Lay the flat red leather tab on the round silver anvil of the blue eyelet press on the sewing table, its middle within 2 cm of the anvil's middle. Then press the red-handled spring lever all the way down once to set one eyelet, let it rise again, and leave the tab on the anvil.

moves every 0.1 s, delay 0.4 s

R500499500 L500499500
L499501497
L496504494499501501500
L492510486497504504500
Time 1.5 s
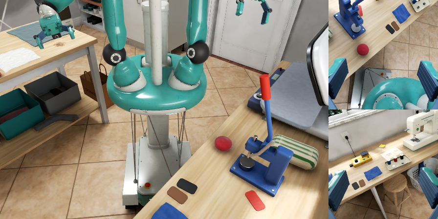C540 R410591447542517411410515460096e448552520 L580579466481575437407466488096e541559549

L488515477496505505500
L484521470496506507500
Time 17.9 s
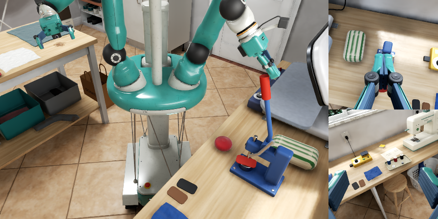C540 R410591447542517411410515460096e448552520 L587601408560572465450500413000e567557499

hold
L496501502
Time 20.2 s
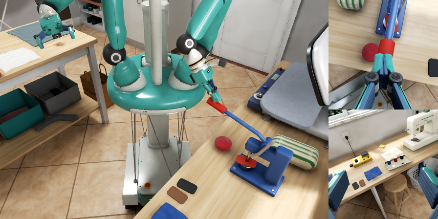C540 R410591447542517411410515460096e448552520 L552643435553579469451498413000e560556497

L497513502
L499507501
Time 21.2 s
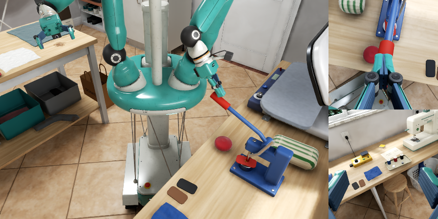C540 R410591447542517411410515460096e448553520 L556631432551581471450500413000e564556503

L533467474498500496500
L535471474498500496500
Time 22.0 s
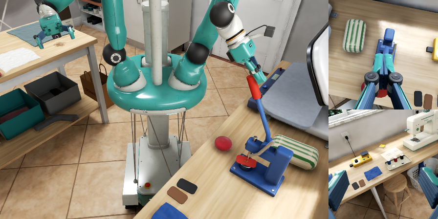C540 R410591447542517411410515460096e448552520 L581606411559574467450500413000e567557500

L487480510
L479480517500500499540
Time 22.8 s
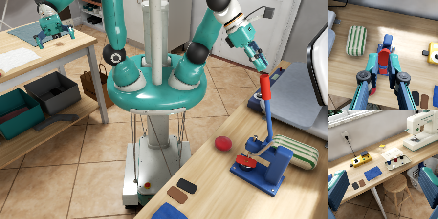C540 R410591447542517411410515460096e448552520 L573594418560572465450500413028e566556504

hold
L499499501
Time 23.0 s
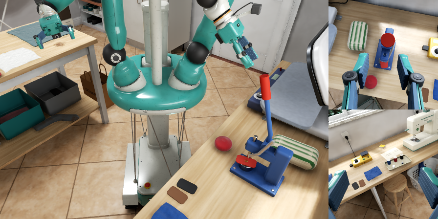C540 R410591447542517411410515460096e448552520 L567594423560572465450500414056e566556507

hold
hold
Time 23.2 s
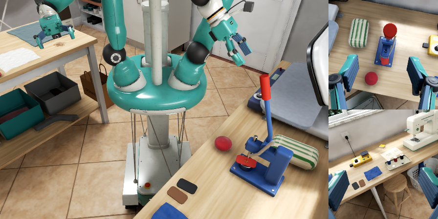C540 R410591447542517411410515460096e448552520 L564594425561572465450500413084e566556507

hold
hold
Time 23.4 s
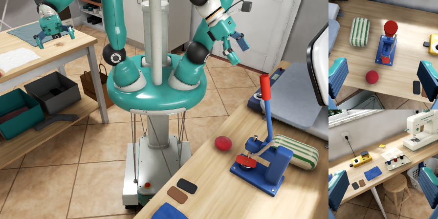C540 R410591447542517411410515460096e448552520 L564594425561572466450500413096e565555507

hold
L501500500
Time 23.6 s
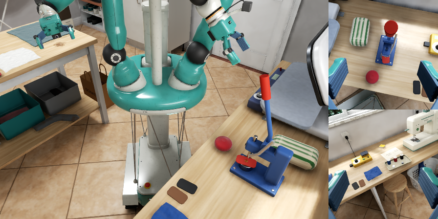C540 R410591447542517411410515460096e448552520 L564594425560572466450500413096e565555507

hold
hold
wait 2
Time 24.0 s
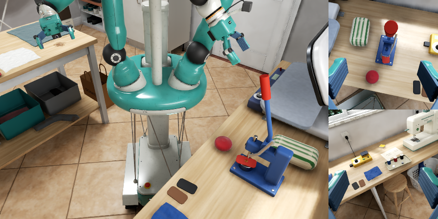C540 R410591447542517411410515460096e448552520 L564594425560572466450500413096e565556507

hold
hold
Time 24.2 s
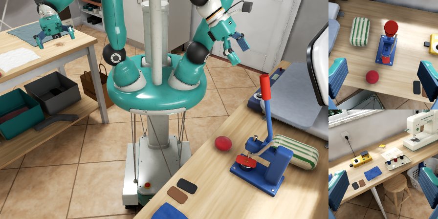C540 R410591447542517411410515460096e448552520 L564594425560572466450500413096e566556507

hold
hold
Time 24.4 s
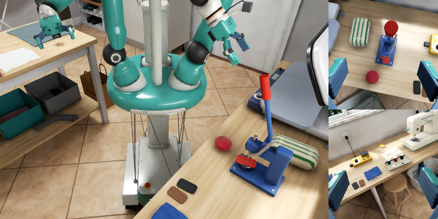C540 R410591447542517411410515460096e448552520 L564594425560572466450500413096e566556507

hold
hold
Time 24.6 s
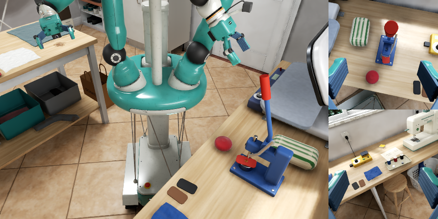C540 R410591447542517411410515460096e448552520 L564594425560572466450500413096e566556507

hold
hold
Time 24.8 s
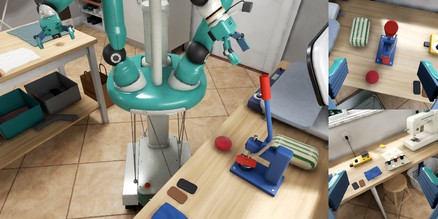C540 R410591447542517411410515460096e448552520 L564594425560572466450500413096e566556507

done
